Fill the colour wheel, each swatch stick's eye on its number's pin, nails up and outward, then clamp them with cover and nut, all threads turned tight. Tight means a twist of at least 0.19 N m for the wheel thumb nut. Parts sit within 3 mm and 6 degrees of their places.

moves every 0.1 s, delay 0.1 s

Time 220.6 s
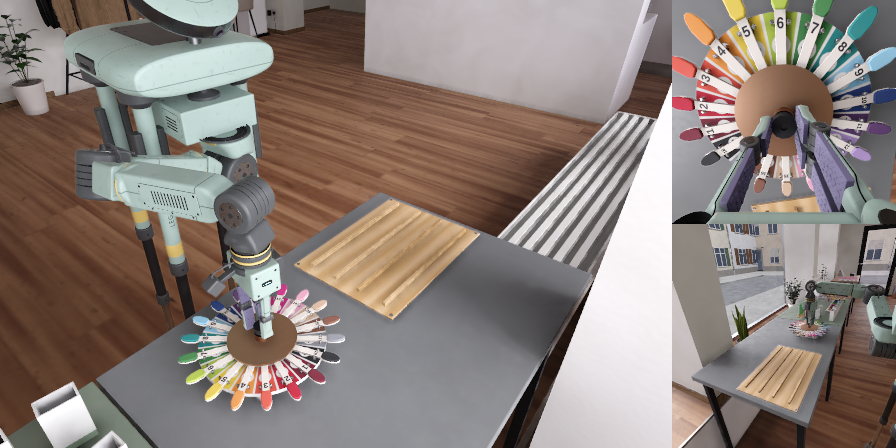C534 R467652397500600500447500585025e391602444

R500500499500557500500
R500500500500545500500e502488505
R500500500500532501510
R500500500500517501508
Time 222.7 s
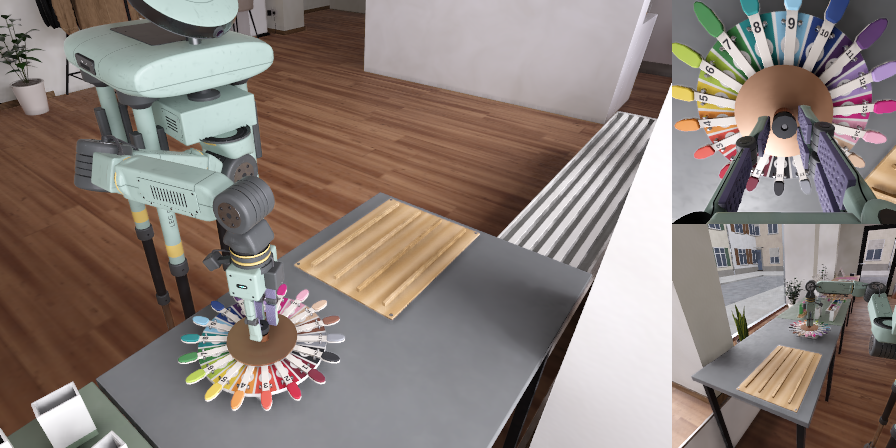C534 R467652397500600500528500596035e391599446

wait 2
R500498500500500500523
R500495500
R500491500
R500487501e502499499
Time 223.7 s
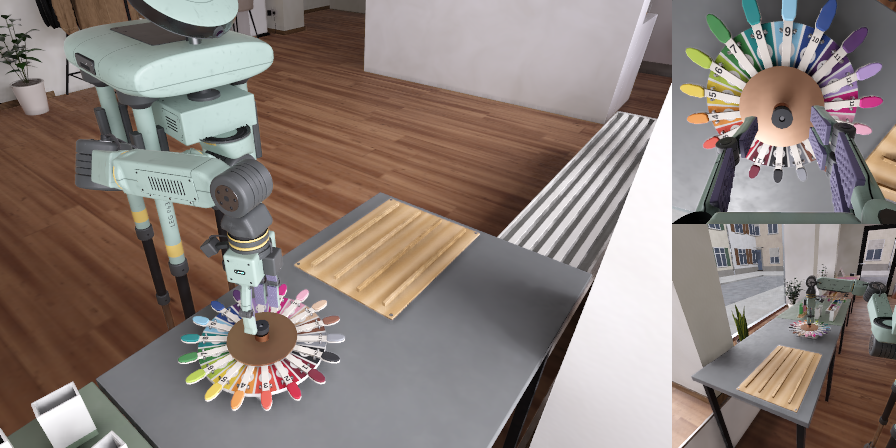C534 R467644398501600500528500596059e391599446

R491470522e491500505
R492475521e491499506
R495486513
hold
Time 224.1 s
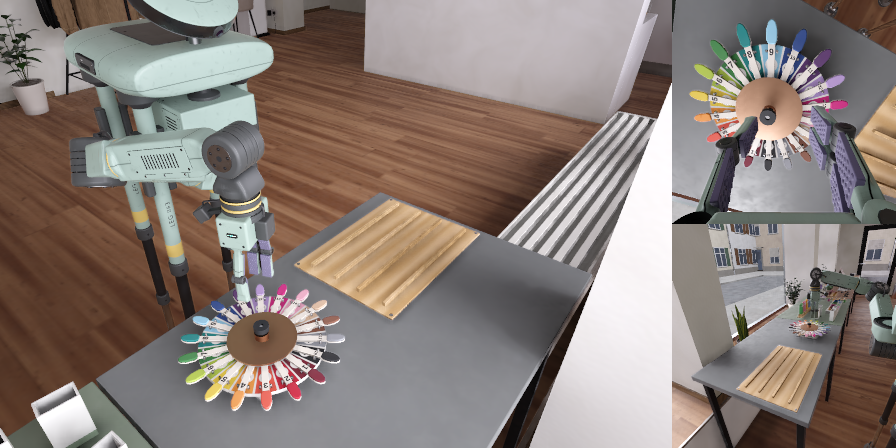C534 R464632406501600500528500596059e388598448

R500500500
hold
hold
hold
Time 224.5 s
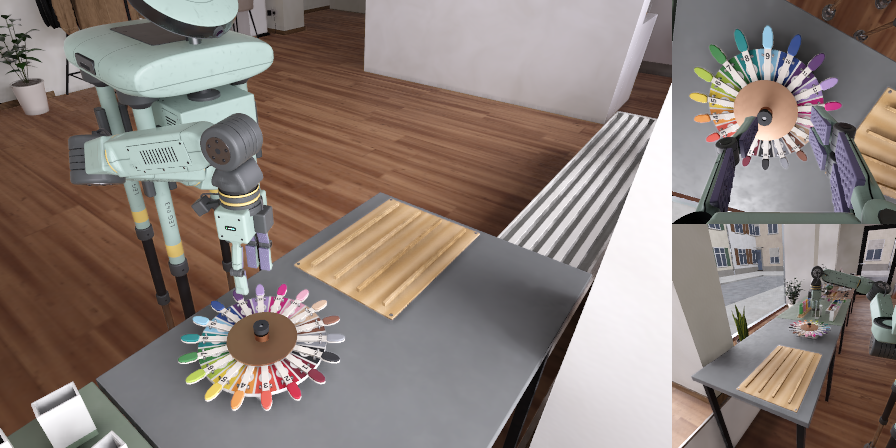C534 R463631407501600500528500596059e388598449

hold
hold
hold
hold
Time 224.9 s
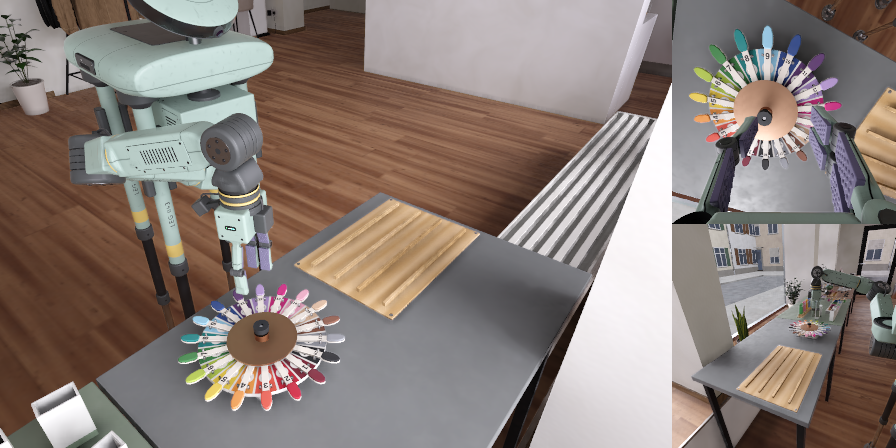C534 R463631407500600500528500596059e388598449

hold
hold
hold
hold
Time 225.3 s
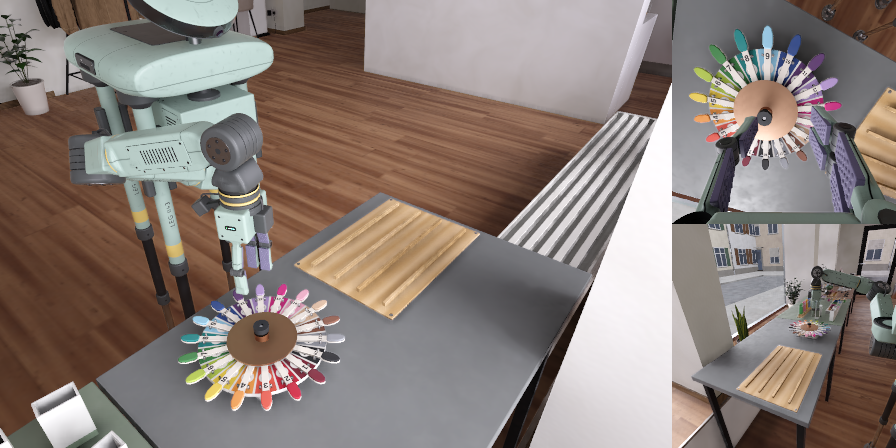C534 R463631407500600500528500596059e388598449

done
